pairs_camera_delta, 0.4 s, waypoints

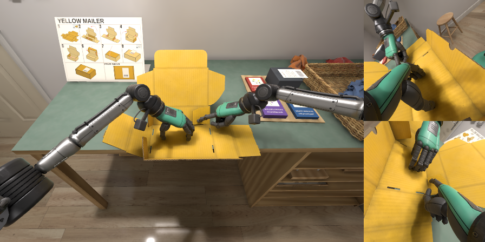R 156 32 639, 2 70 72, -90 -30 31, 0, tips 30 83 88, 28 140 101, 5 28 80, -8 25 75, -25 25 73. L -21 60 602, 1 68 74, -100 1 0, 74, tips 15 -1 124, 21 -90 126, 4 -89 125, -12 -93 122, -28 -93 108. Base. Head 0 41. Camera 1319, 0 -68 -73

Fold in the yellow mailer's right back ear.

R: position x=+0 y=+0 z=+3 rotation rx=+0.1 ry=+0.3 rz=+0.3 thumb thumb_x=+1 thumb_y=+0 thumb_z=+0 index index_x=-6 index_y=+5 index_z=-5 middle middle_x=+0 middle_y=+4 middle_z=-6 ring ring_x=+0 ring_y=+3 ring_z=-6 little little_x=-1 little_y=+2 little_z=-6 | L: position x=-1 y=+8 z=+7 rotation rx=-0.4 ry=-0.4 rz=+0.4 grip=+1 thumb thumb_x=+0 thumb_y=-1 thumb_z=+0 index index_x=+0 index_y=-1 index_z=+0 middle middle_x=+0 middle_y=-2 middle_z=+1 ring ring_x=+0 ring_y=+0 ring_z=+0 little little_x=+0 little_y=+0 little_z=+0 | base forward=+0 left=+0 turn_left=+0.0
